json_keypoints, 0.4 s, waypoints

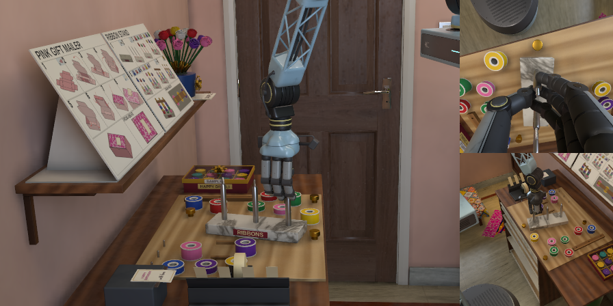R 603 54 138, 0 0 -100, 44 90 0, 0, tips 0 -7 174, 30 7 177, 0 10 178, -30 -2 173. Camera 799 1703 680, -3 -97 -25, -100 5 -4
{"arm": {"points": [603.0, 53.3, 257.6, 598.5, 44.9, 137.6, 607.3, 62.8, 137.7], "thumb": [0.0, -6.9, 174.4], "index": [30.3, 6.7, 176.7], "middle": [0.0, 10.4, 178.5], "ring": [-30.3, -2.3, 173.1]}}

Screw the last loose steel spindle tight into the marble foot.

{"arm": {"points": [594.4, 47.1, 258.2, 584.6, 43.1, 138.3, 603.2, 51.4, 138.2], "thumb": [0.0, 10.6, 164.8], "index": [30.3, -0.5, 172.8], "middle": [0.0, -3.7, 172.5], "ring": [-30.3, -2.7, 172.9]}}
